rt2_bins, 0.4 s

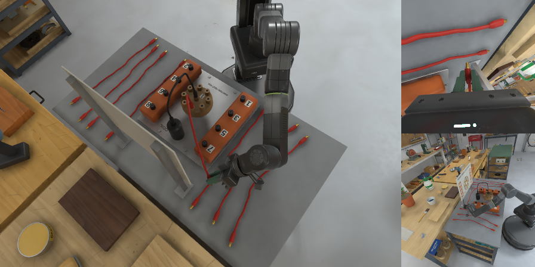R 715 -378 67, -4 -73 -68, 80 -43 42, 14. Base. Camera 970 -370 981, -43 -2 -90, 17 98 -10

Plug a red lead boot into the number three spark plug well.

0 66 167 157 124 166 121 255 128 128 128
